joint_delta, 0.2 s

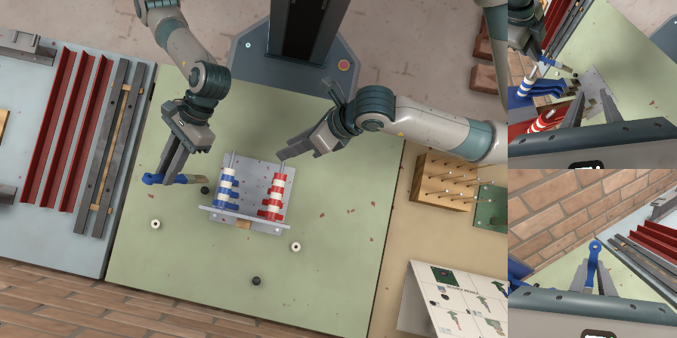R joints 5 20 -32 134 -26 -93 77, 549 -243 178, 78 -30 -55, -55 -74 -38, 22. L joints 48 40 -78 139 37 -71 -30, 427 22 173, 29 -51 -81, -76 39 -52, 38. Torso joints 845. Base. Camera 594 -15 1166, -10 -3 -99, -22 98 -1

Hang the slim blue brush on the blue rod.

R428532378547321569480478 L497558548393630565537500 B500500500
